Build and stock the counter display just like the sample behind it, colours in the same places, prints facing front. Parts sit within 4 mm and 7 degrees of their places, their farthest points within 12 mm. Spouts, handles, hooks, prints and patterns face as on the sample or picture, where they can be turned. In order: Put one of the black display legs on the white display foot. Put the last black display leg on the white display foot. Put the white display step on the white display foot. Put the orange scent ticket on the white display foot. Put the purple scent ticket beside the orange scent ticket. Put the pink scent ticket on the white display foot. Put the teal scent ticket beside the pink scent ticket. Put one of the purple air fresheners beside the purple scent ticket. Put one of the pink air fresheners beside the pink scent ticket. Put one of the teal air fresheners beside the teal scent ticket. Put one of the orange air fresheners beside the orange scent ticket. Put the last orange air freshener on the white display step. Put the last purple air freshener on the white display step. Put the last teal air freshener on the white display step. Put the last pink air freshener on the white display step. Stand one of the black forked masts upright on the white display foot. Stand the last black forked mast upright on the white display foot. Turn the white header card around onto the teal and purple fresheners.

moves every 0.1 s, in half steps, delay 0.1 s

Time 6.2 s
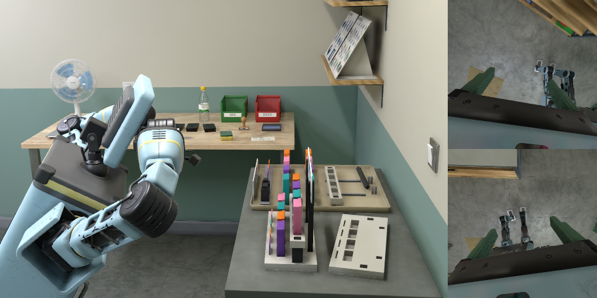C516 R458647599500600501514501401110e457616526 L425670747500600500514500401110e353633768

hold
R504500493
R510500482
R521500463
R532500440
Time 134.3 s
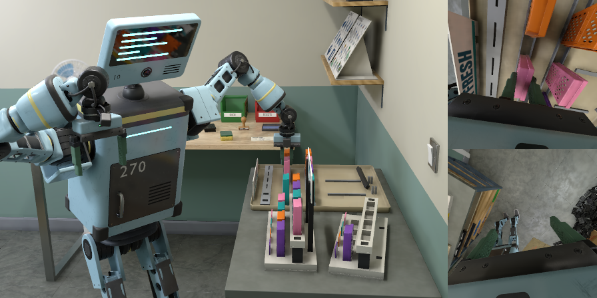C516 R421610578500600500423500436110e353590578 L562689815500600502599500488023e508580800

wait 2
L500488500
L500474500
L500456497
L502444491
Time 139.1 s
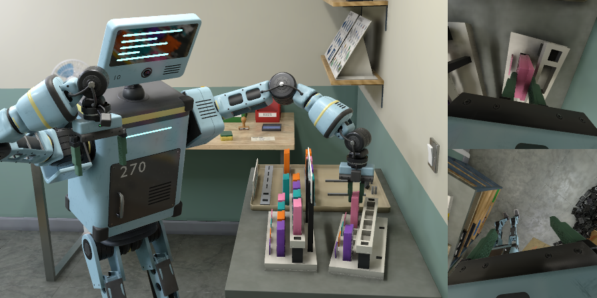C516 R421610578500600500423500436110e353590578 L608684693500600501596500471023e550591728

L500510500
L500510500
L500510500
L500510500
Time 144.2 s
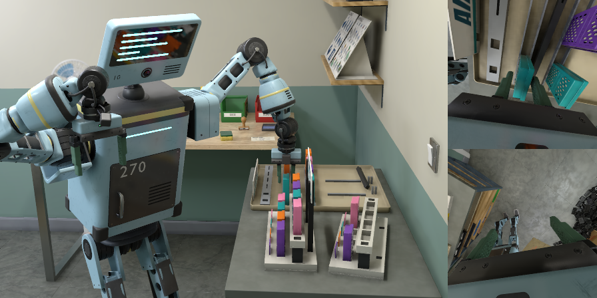C516 R421610578500600500423500436110e353590578 L556689759500600502599501489038e525564770

hold
hold
hold
hold
L500488500
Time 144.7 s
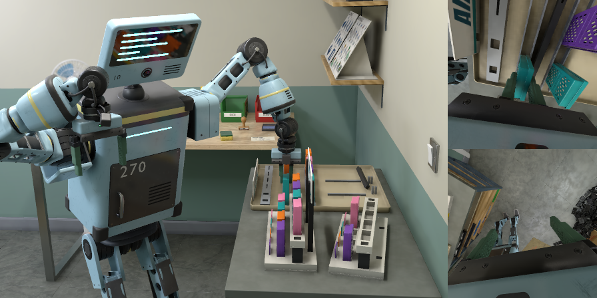C516 R421610578500600500423500436110e353590578 L556689759500600502599501489023e525564770

L500474500
L503458497
L505448491
L512446476
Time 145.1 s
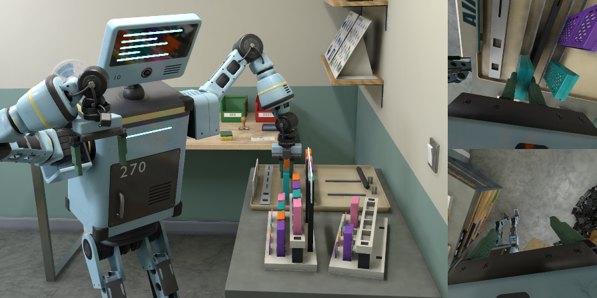C516 R421610578500600500423500436110e353590578 L556682758500600502599501489023e521561771

L523450457498502499500e482488503
L533452436500504500500e493504515
L539452426500506500500e505522525
L543450421500506500500e517526517
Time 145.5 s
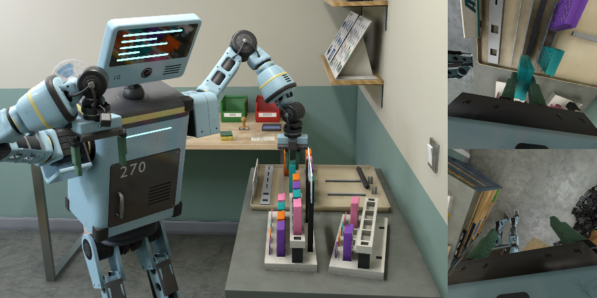C516 R421610578500600500423500436110e353590578 L561672750500600502599500488023e516558773

L545450418498506499500
L547454416498506499500
L547460414500504500500
L545464412500504500500
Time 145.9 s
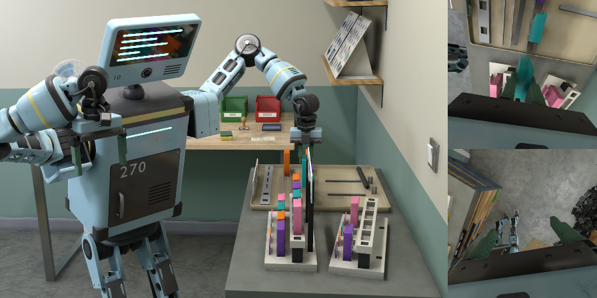C516 R421610578500600500423500436110e353590578 L571661732500600502599500483023e522562772

L546470411498506499500e542510441
L550478409498506499500e542510431
L550484406498506499500e543516424
L549490405500508500500e544528430
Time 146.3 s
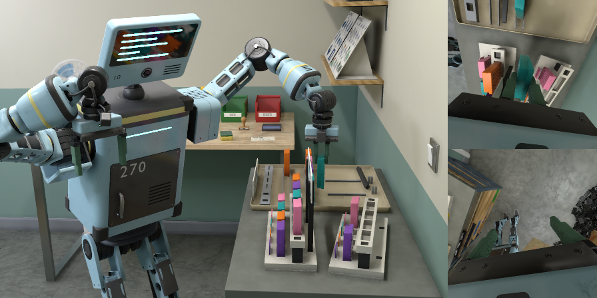C516 R421610578500600500423500436110e353590578 L583654710500600502598500479023e531564759

L549492408500508500500e544536430
L550492406498506499500e539540428
L549494408498506499500e534542422
L544498417498506499500e528544429
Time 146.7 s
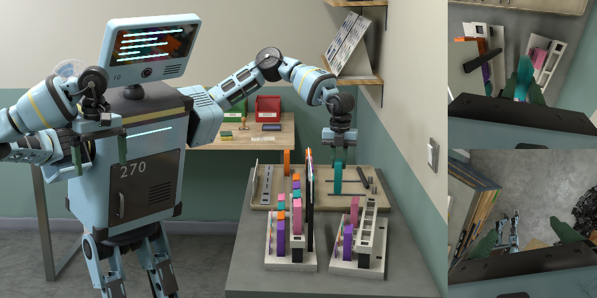C516 R422610578500600500423500436110e353590578 L594653690500600502597500474023e541572743

L538504427e524544434
L528522448498502499500e520542449
Re500504500 L518544466e517544467
L510566482498502499500e517542483
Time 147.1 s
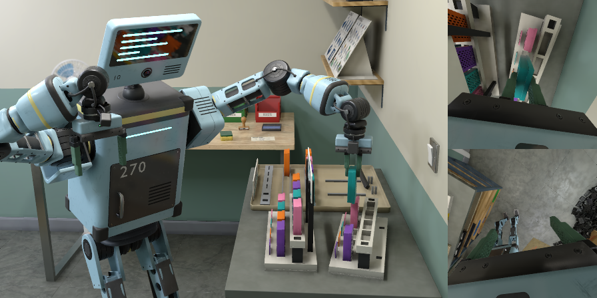C516 R421610578500600500423500436110e353590578 L601656676500600502596500472023e546581728

L505580494
L500590500
L500580500
L500556500
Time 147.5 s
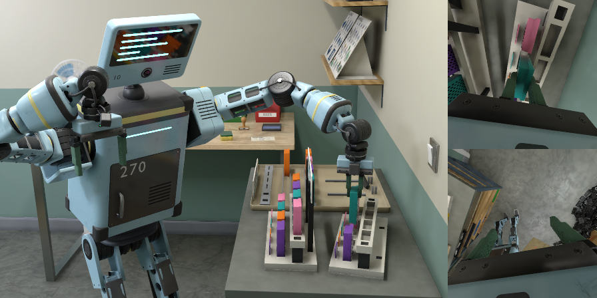C516 R422610578500600500423500436110e353590578 L602674674501600501596499471023e550591724

L500534500
L500514500
hold
hold
